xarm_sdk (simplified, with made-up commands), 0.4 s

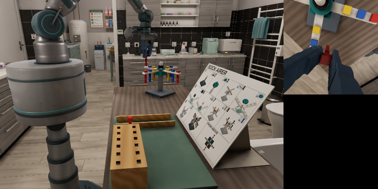R 606 107 254, -2 -1 -100, -98 -22 2, 18. Base. Camera -20 -1060 413, 43 85 -31, 89 -46 -1
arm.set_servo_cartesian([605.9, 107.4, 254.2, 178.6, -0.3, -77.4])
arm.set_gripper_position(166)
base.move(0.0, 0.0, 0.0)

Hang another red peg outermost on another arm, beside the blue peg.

arm.set_servo_cartesian([630.5, 158.2, 246.9, 179.1, 0.4, -75.3])
arm.set_gripper_position(5)
